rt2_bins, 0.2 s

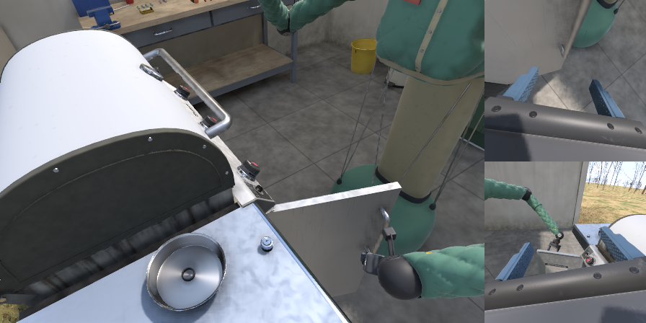R 495 -250 1247, 27 96 -7, 92 -23 32, 110. L 571 362 675, -45 -39 -80, -66 75 0, 85. Camera 1035 540 1456, -30 -66 -69, -87 49 -9

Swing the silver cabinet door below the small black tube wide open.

1 128 128 128 128 128 128 0 128 128 128 128 128 128 58
